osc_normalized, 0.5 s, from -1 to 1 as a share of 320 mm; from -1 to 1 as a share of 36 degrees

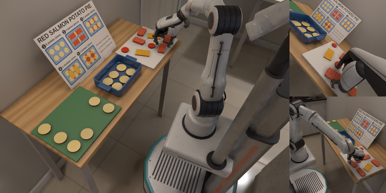R 409 -394 62, 2 2 -100, 99 13 2, 31, tips 21 30 177, 21 103 178, 9 62 105, -14 57 94, -30 56 85. Base. Camera 97 678 909, 23 -59 -77, -92 -39 3

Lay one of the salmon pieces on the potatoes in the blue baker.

[0.000, -0.003, -0.006, -0.007, -0.004, 0.000, 0.56, 0.000, 0.000, 0.000, 0.000, 0.000, 0.000, 0.000, 0.000, 0.000, 0.000, 0.000, 0.000, 0.000, 0.000, 0.000, 0.000, 0.000, 0.000]
